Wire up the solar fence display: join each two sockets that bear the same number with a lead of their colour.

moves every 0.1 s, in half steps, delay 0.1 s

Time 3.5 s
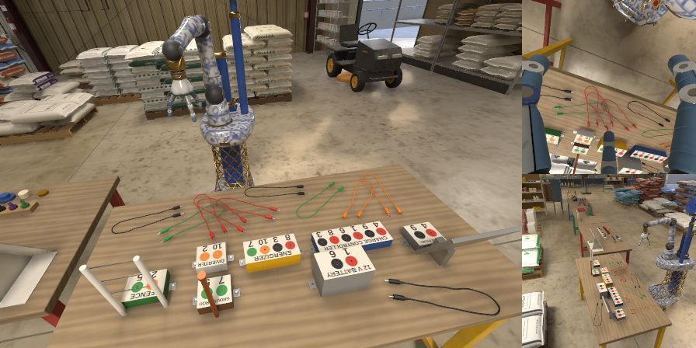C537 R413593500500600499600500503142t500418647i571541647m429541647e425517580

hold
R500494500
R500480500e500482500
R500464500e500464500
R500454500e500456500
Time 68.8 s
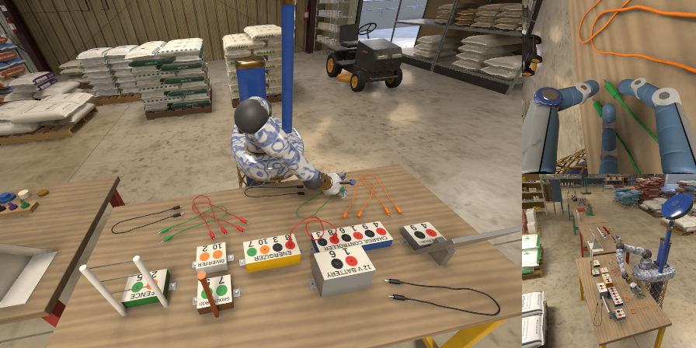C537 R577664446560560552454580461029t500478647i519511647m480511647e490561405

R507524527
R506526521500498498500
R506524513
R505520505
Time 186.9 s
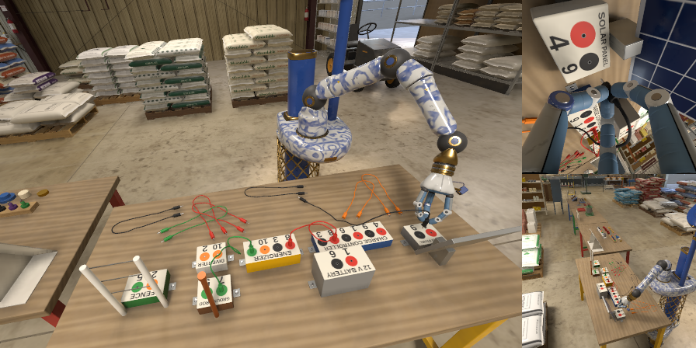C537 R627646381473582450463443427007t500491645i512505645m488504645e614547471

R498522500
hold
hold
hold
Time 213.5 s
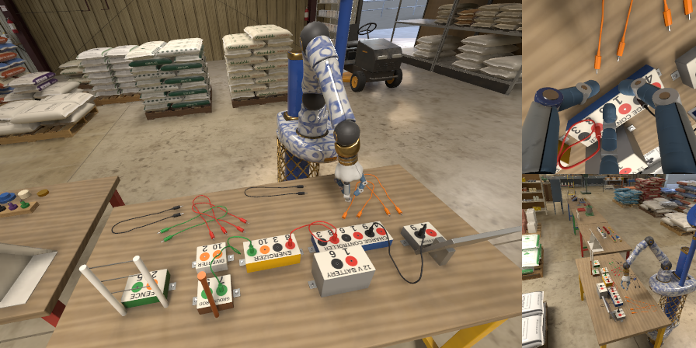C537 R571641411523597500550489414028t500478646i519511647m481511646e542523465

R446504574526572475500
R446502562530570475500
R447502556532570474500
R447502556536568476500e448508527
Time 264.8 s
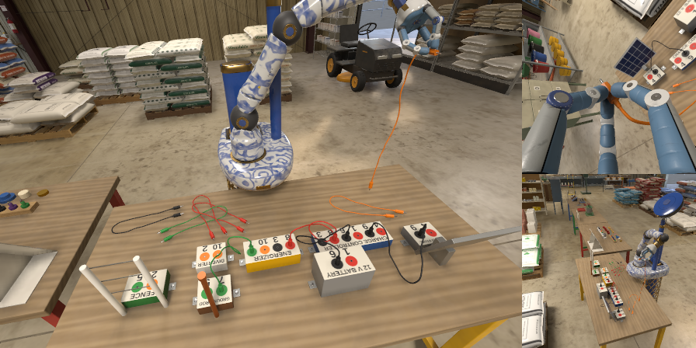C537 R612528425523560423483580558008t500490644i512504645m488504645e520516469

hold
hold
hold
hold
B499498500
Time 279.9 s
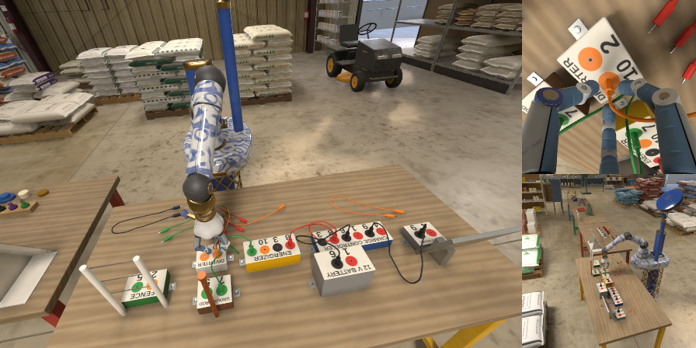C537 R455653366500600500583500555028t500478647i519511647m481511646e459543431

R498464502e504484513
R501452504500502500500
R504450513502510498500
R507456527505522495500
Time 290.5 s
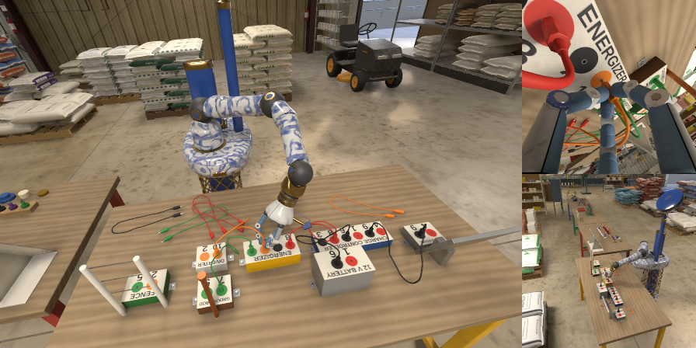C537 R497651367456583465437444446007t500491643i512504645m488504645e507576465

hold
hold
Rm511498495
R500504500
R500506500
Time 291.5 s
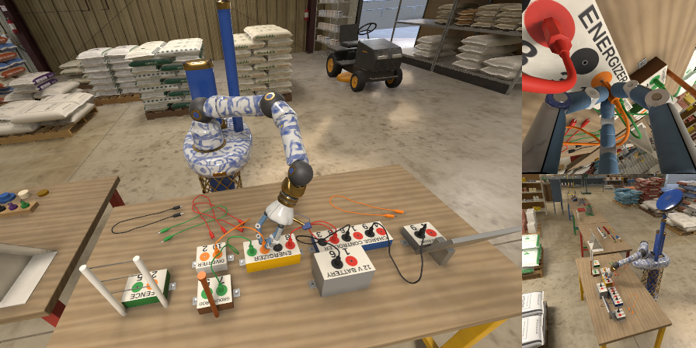C537 R497652368456583465437444446008t500491643i512504645m488505645e507576465

R496506503500470500500e508484525
R497504505502444498500
R495502505502432498500
R494502503500434500500
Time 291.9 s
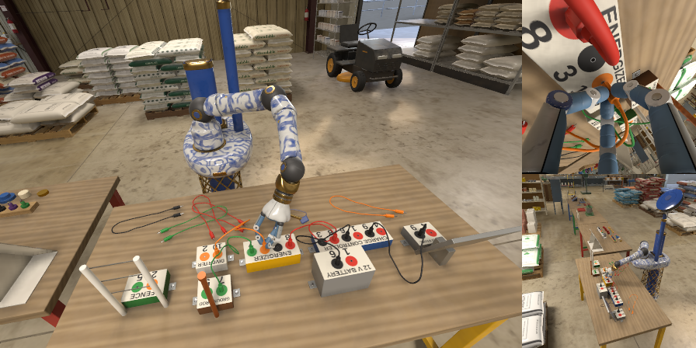C537 R497652368467583455454444431007t500491643i512504645m488504645e508571469

R496502503500458500500
Rt500502499i490497496m510497496
R500502500500498500500
hold
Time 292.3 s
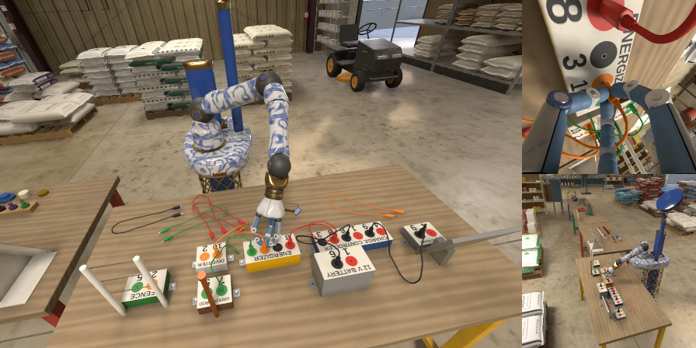C537 R496652368479583448473444422007t500491643i512504645m487504645e504559470

R500502498500496500500
R498504498502472498500
R494504499502446498500
R492504499502432498500t500501500
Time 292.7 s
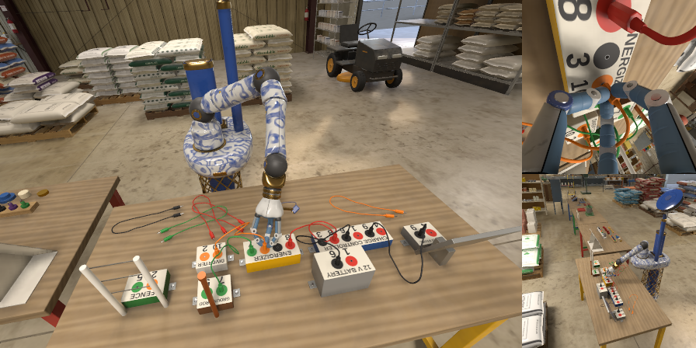C537 R496652368487583446484444419006t500492643i512504645m487504645e502554468

R496500499500432498500
R501496496500456498500
Rm511498496
hold
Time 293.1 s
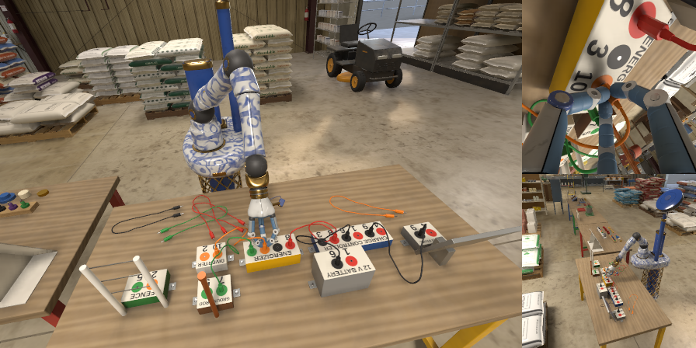C537 R495653368507583444516444419005t500492643i511503645m487501645e480537452

R504498497500500498500i491498496
Rt500502499i491498496
hold
R502500498m511498495
R500500500t500498501i495501498m507500497
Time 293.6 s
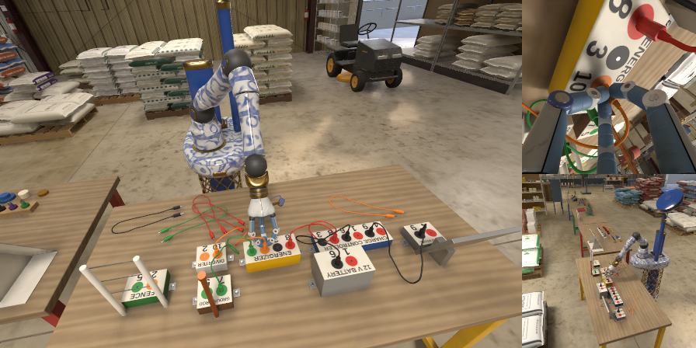C537 R495653368508583444516444419005t500492643i510502645m487501645e479537451

Rt500492503i502505501m499504500
R498500500t500488503i507508502m494507501
R500500500502502500500t500490502i508508502m494507501
R500496498511514494500t500494501m495508502
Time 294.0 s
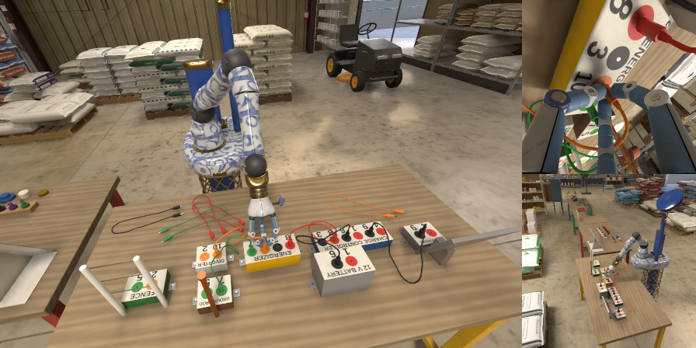C537 R495653368508583444516444419014t500485646i512506645m484503645e478536451

R499494496520528486500m498507501
R499492494527538481500i501500500m499507501
R499490494530544483500m500505500
R501488494532546484500
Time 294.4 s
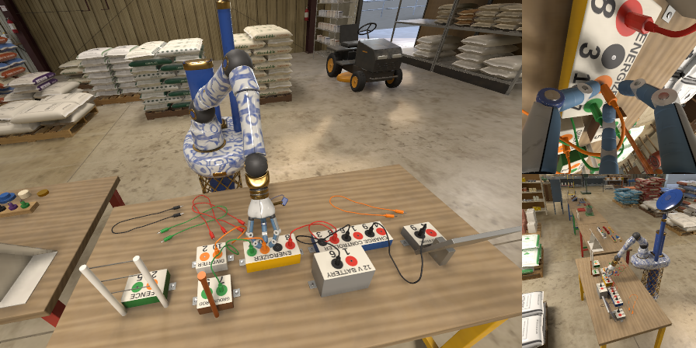C537 R495652368506589454496454411027t500479647i518511647m481512647e479537451

R501490496532548486500m499500500
R499490494531550489500
R499490494529550491500m499499501
R499490494530550495500m499498501
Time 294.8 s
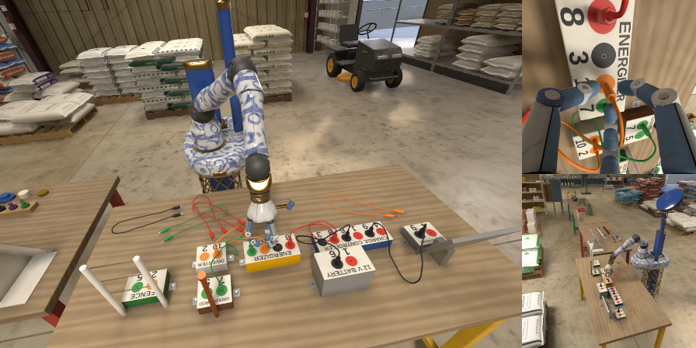C537 R496650367503597474460477411027t500479647i518510647m482513646e483543449

R499490496530550497500m500498500
R501492496526546500500m501498499
R499494496522538500500
R500496498514522500500
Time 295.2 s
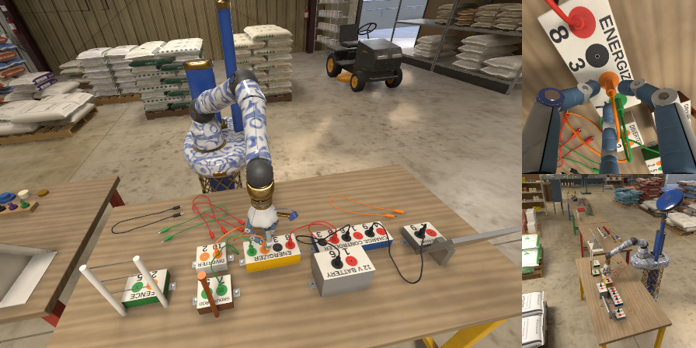C537 R496648367500600494430496429027t500479647i518510647m481511647e484551443

hold
hold
hold
hold
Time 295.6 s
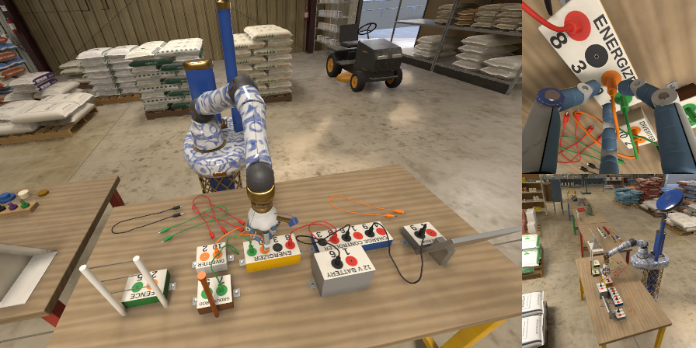C537 R496647367500600501423500436027t500479647i518510647m482511646e483554440

hold
R497500496t500503500i497499500m502499500
R497500494t500505500i495498500m504498500
Rt500505500i495497500m504498500
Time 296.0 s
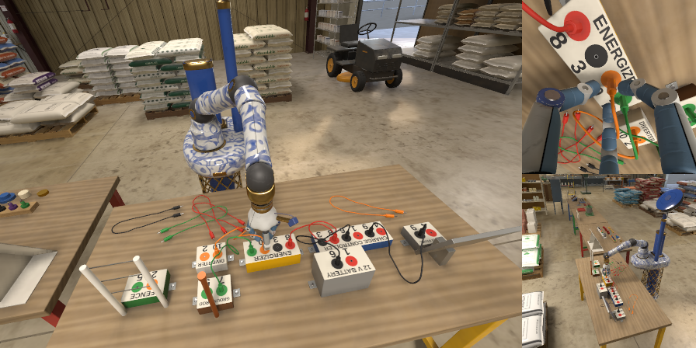C537 R496647367500600500423500436026t500480647i518510647m482511646e483554440

R500500498t500505500i495497500m504497500
Rt500505500i495497500m504497500
R500502500t500505500i495497500m504497500
R500508500t500505500i495497500m504498500
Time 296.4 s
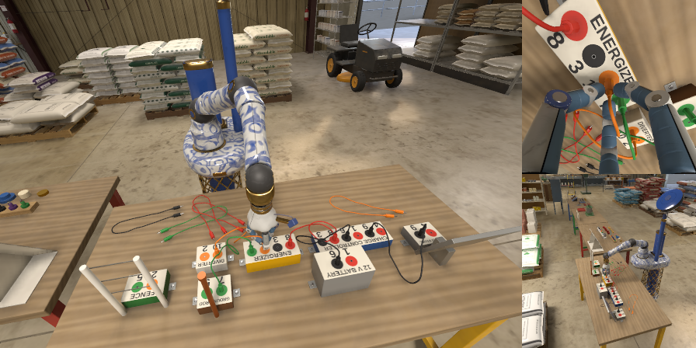C537 R495648366500600500424500436013t500486647i512507647m486508647e482554440

R500514500t500505500i495497500m504498500
R500516500t500505500i495497500m504498500
R500518502t500504498i495497497m505497498
R500524502t500507496i491494494m509495495
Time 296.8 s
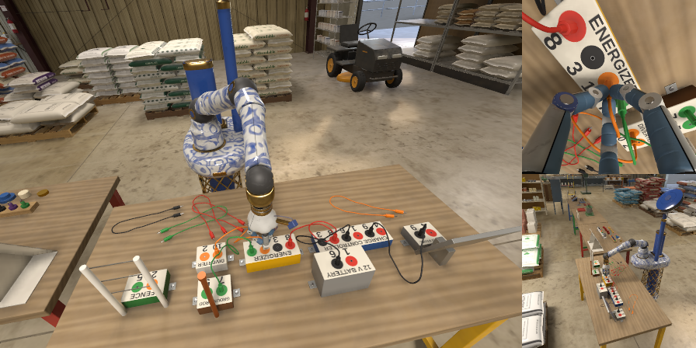C537 R495649366500600500424500436004t500491647i508505648m489506647e483555439

R500528500t500507496
hold
Ri491495496
R500506502
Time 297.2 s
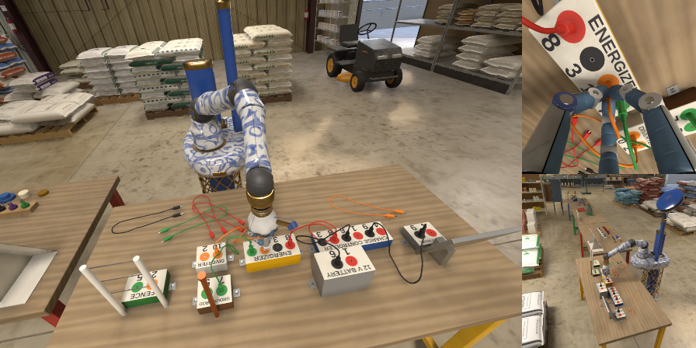C537 R495651366500600500424500436003t500491647i507504646m490505646e483556439

R498492502
R498492500
Rt500508497i491495495m509495496
Rt500509496i490495494m511494495
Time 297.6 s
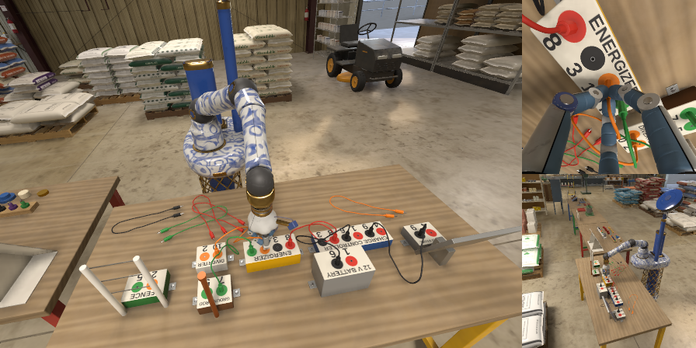C537 R495650366500600500424500436002t500492647i507503647m490505647e483555439

Ri489494493m512494494
Rt500509495
R500496500t500504496i494497495m507497495
Rt500494498i505503498m498502498
Rt500487500i512507500m491505500
Rt500486501i513508501m491506500
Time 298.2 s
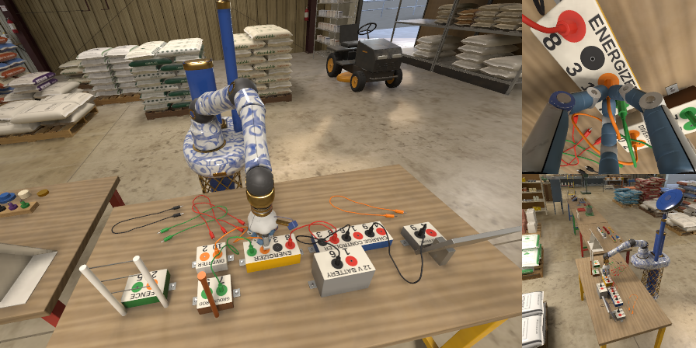C537 R495650366500600500424500436006t500489645i508504645m489506646e482555439

Rt500491501i509506501m492505501
Rt500497500
Rm499501500
hold
hold
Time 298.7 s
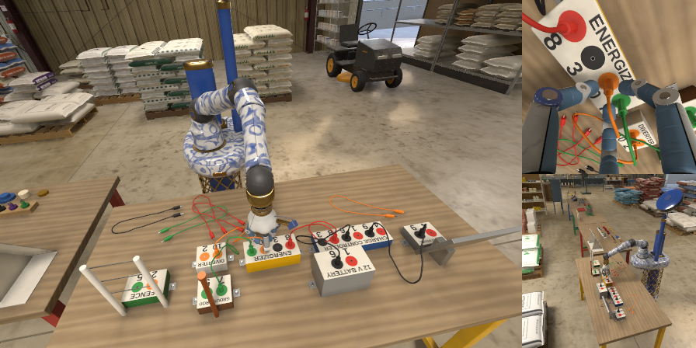C537 R495649366500600500424500436029t500477647i519511646m481511647e482555439

R500496500
R500490500
R498480500
R498464500
R496450501498502500500
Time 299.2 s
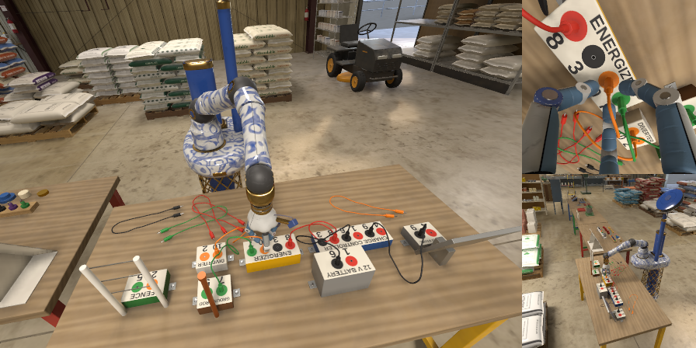C537 R495647366500600500424500436029t500477647i519511646m481511646e482554440

R485450507498506498500
R467456512495512497500
R438474519490522491500
R415492525488530488500e473436533
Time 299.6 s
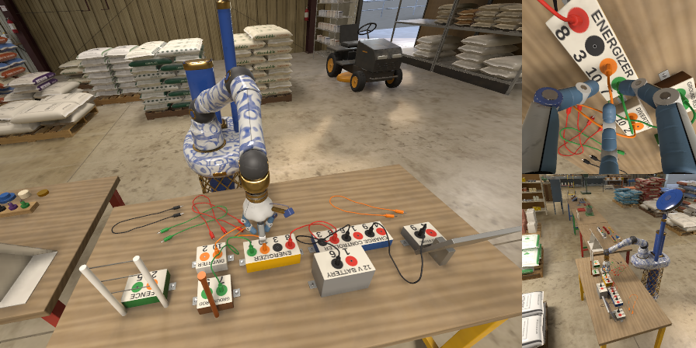C537 R492637367501600498421500439029t500477647i519511646m481511646e480546443

R398506530485536484500e464438528
R388512531485540482500
R382514536487542482500
R380516537486542480500
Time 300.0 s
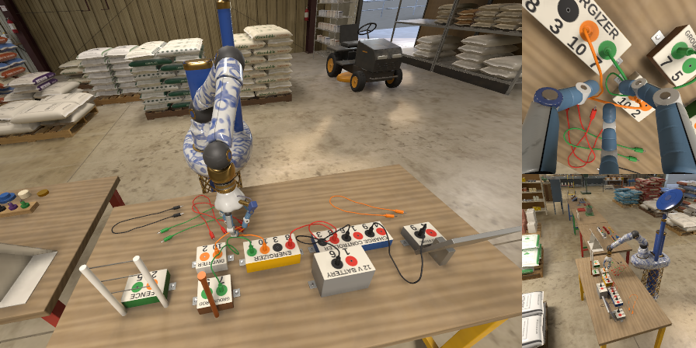C537 R471638372511598486408505461029t500477647i519511646m481511646e472532449

R382516534488540478500
R382514534490538477500
R384514532490538477500e417482488
R384514532492536475500e422494483
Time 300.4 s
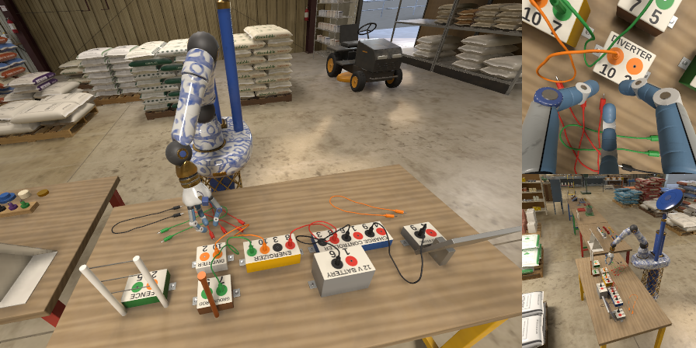C537 R445641379521594472402518490029t500477647i519511646m481511646e452523448

R384516532492534475500e423504475
R382516532493534473500e420514469
R382516532493534471500e419524465
R382516532495534470500
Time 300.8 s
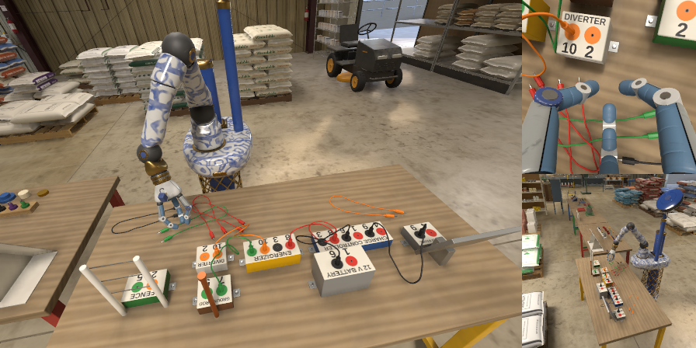C537 R420644386529587460408537514029t500477647i519511646m481511646e435523443

R382516532495532470500
R382516532497530468500
R382516532497530468500
R382516534497528468500
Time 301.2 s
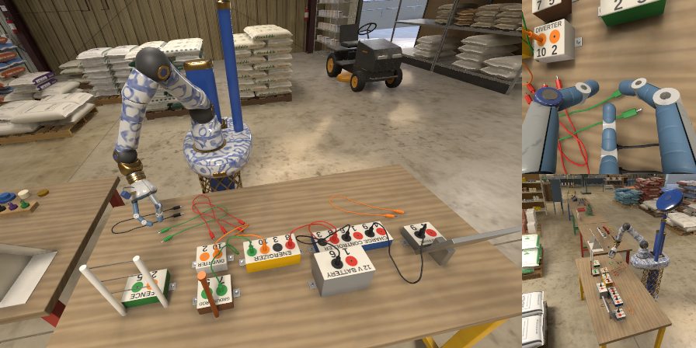C537 R395648393537578449424557532029t500477646i519511646m481511646e415531436

R382516534497524472500
R382518534500520476500e401564503
R382518532500516478500e406566510
R384516532499514480500e410568519
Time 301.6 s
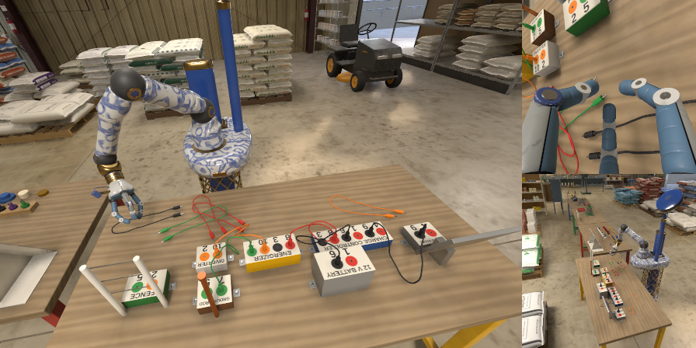C537 R369651400543569441445572543029t500478646i519511646m481511646e393544435

R392514531499514482500
R403512529499512484500
R430510520500510488500
R455506512499506494500
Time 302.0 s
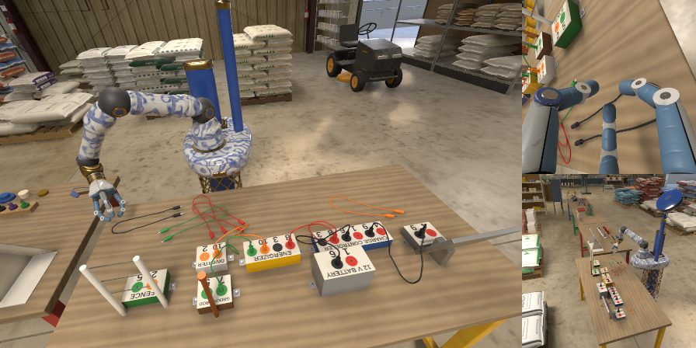C537 R346654406547562437460578548029t500478646i519511646m481511646e374558441

R479502506500504498500
hold
hold
hold
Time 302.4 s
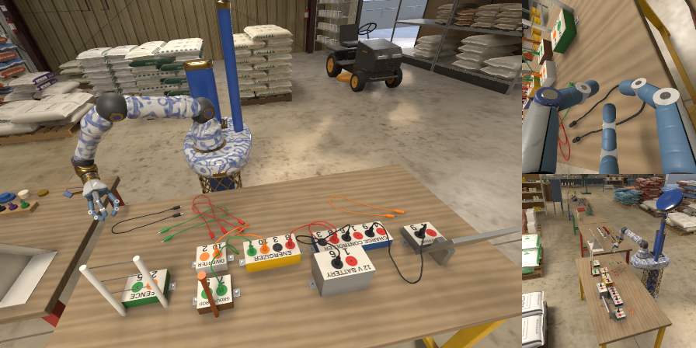C537 R340655408547560436465580549029t500478646i519511646m481511646e370562443

hold
R500500500
B501505500
B503513500
B504522500
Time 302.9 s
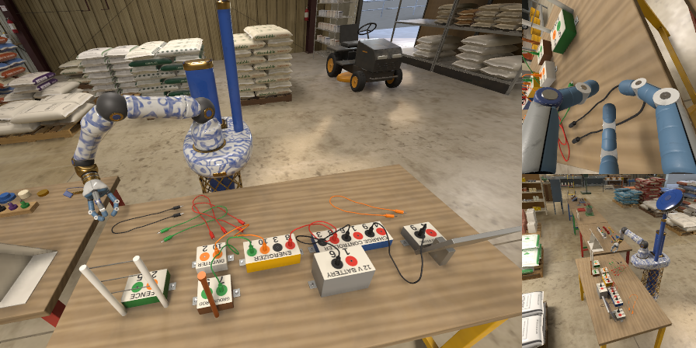C537 R341655408547560435465580549029t500478646i519511646m481511646e371562443

B506531500
B507539500
B509547500
B510553500
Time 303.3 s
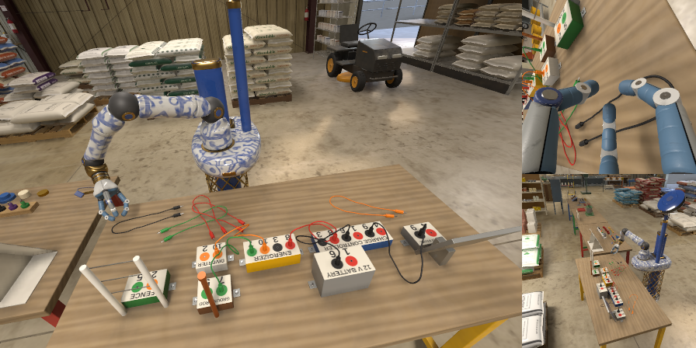C537 R353655407547560435465580549029t500478646i519511646m481511646e383562443

B511558499
B511562499
B512565500
B512566500
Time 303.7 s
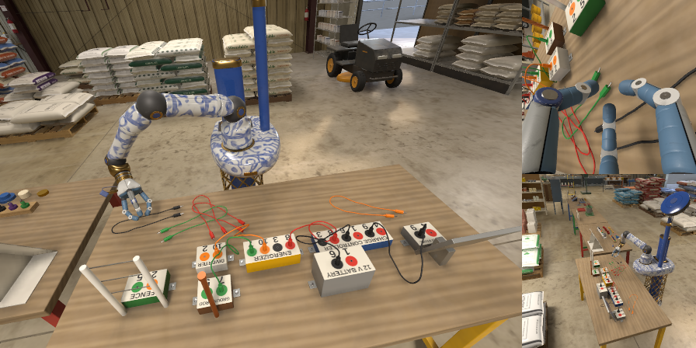C537 R378655407547560435465580549029t500478646i519511646m481511646e408562442

B513567500
B512565500
B512563500
B511560499
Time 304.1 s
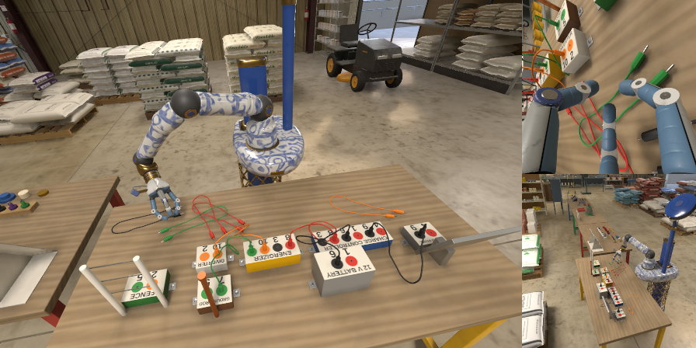C537 R408655406547561435465580549029t500478646i519511646m481511646e437562441

B510555499
B509549500
B508541500
B507533500
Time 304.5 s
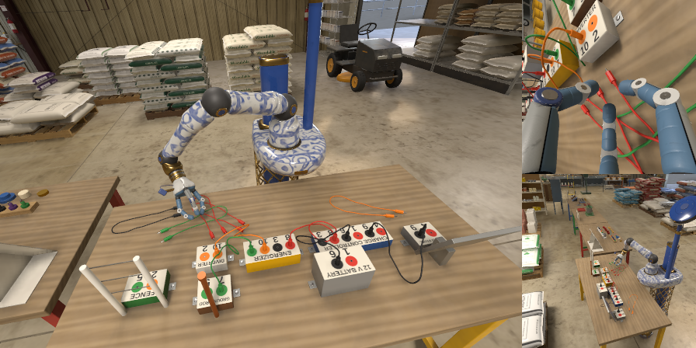C537 R432655405546561435465580549029t500478646i519511646m481511646e462562441

B505525500
B503516500
B501507500
hold
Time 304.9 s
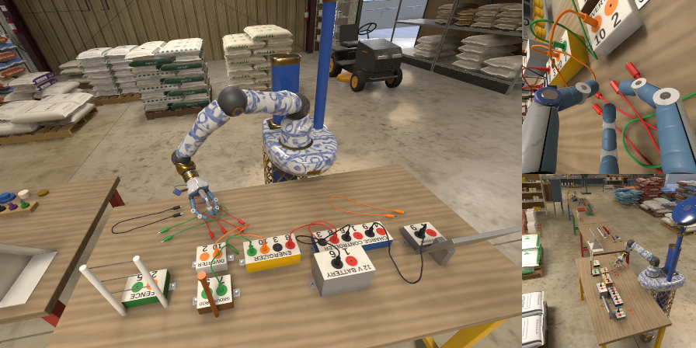C537 R444655404546561435465580549029t500478646i519511646m481511646e473562440

hold
hold
hold
R505508493500498500500
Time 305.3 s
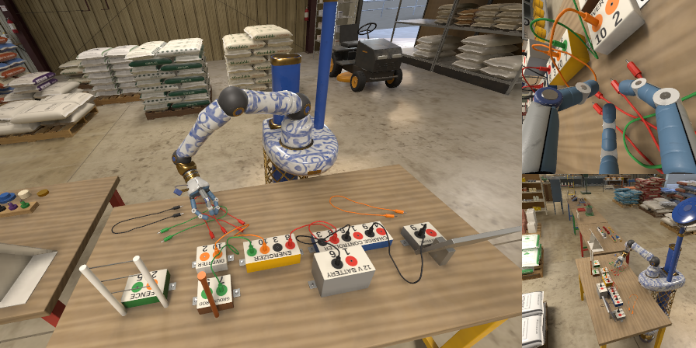C537 R444655405546561435465580549029t500478646i519511646m481511646e474562440

R508520488
R511530484500496500500
R511532484500496500500
R509528490
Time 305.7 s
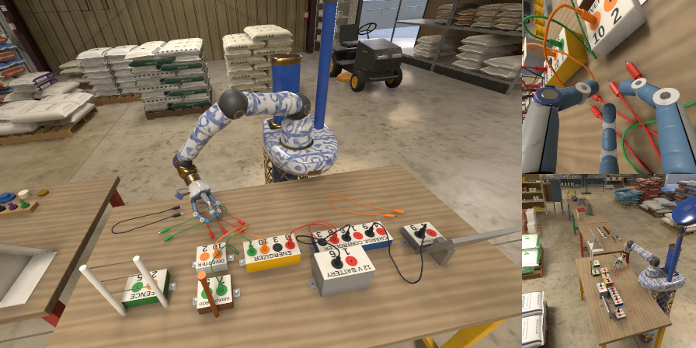C537 R445659402548560436464580548029t500478646i519511646m481511646e473564439

R505520495500498500500
hold
R500502500
hold
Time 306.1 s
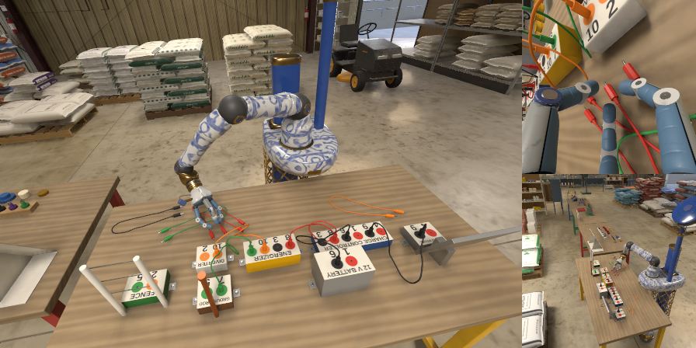C537 R447663401549560437463580548029t500478646i519511646m481511646e473568438

hold
R514508500502504502500
R528518499503506504500
R530522497503504504500
R522524496504502501500
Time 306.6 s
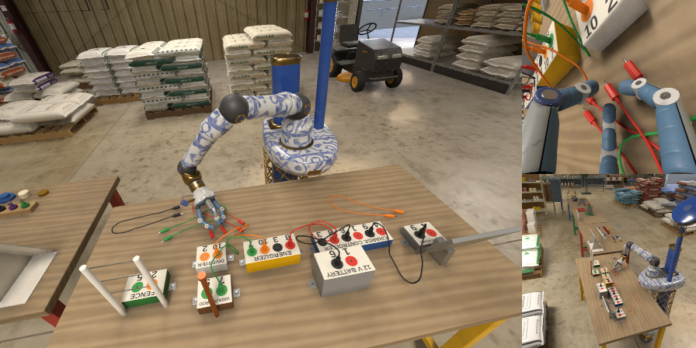C537 R449665401547562437463579549029t500478646i519511646m481511646e474567437

R513524496502502502500
R508520497
R502510498
hold
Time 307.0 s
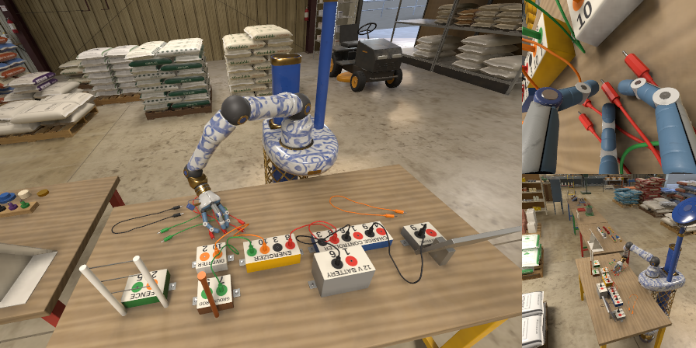C537 R452670400545563437463578551027t500478646i519510646m481510646e475568435

Ri500503501
R502504498m499504501
Rt500503500i499502501m502502501
R502506498t500508500i494499501m507499501
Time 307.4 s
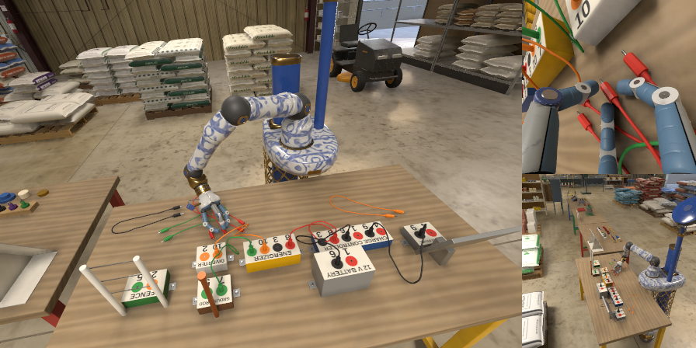C537 R452670400545563437463577551027t500478646i519508646m481508646e475568435

Rm505500501
R502506498t500504498i494500498m505500498
Rt500507497i490497496m510497496
R500504498t500508497i489496495m512496495
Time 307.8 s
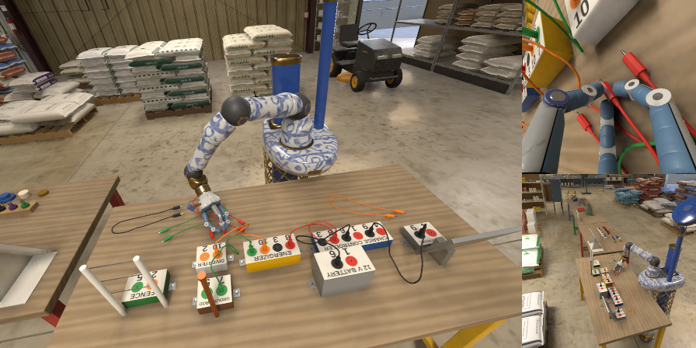C537 R452671400545563437463577551014t500485646i514505646m486505646e475568435

R500504498
hold
Ri490497496
Rt500505498
hold
R502494498m511498495
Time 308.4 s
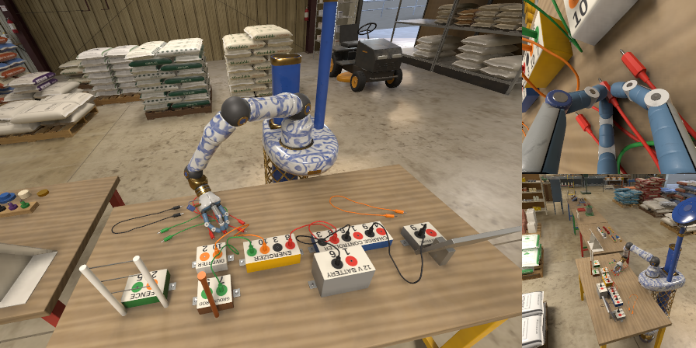C537 R452671400545563437463578551009t500489645i512504645m487503645e475569435

R502484498
R500476500i489496495e510486496
R500470502m511497495
R500466500
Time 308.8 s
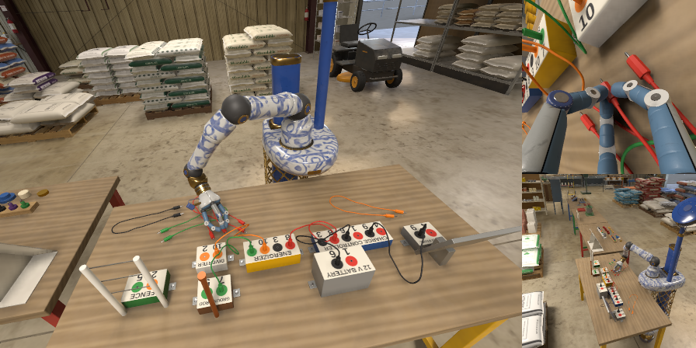C537 R452668400545563437463578551008t500490645i512505646m487503645e476566435

R498466500
R500478500
hold
hold
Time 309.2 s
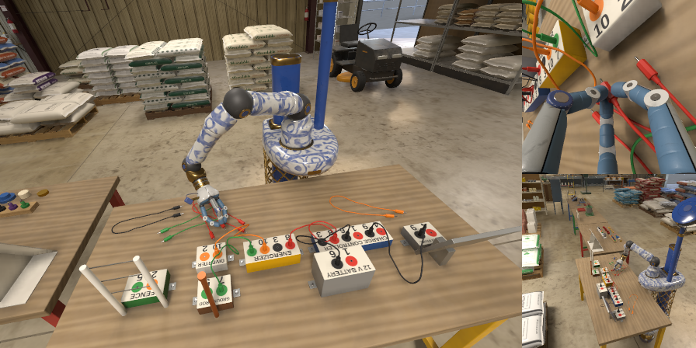C537 R452662400545563437463578551008t500490645i512505646m487503645e478562435

hold
R500490500
R500476500
R498454502
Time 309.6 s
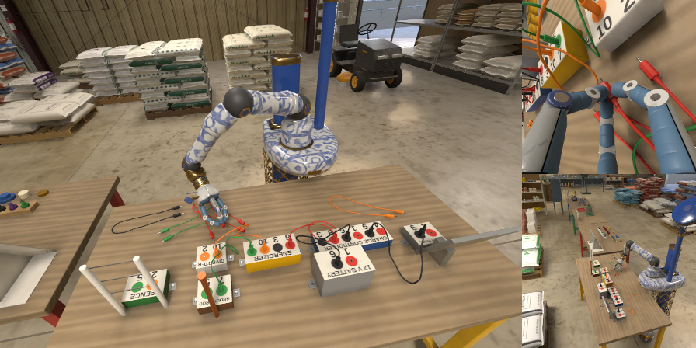C537 R452660400545563437463578551008t500490645i512505646m487503645e478561435

R496434503502502500500
R493414507502508500500
R488400512502512500500e534428519
R481388519502518500500e539424524
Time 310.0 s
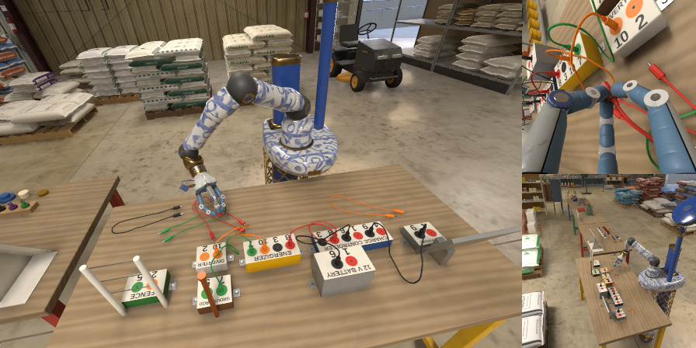C537 R451645401542564435465577553008t500490645i512505646m487503645e482551438

R477382522502522500500e542420533
R477380522500522500500e546422543
R477378522500522500500e546428545
R475378522498524500500e547432547
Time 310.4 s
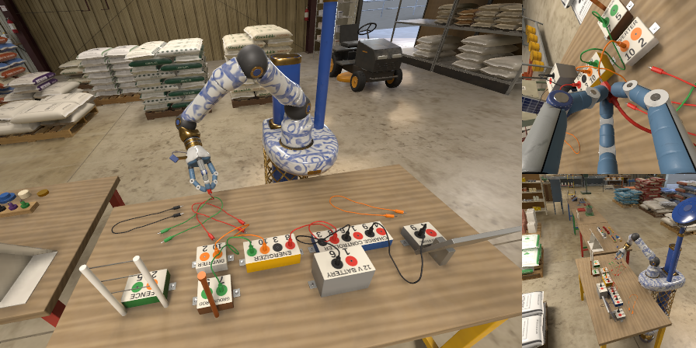C537 R446619406531564430474577559008t500490645i512505646m487503645e491534445

R477378522498524498500e547440549
R479378522498522498500
R483378517498520498500
R488378510496518499500
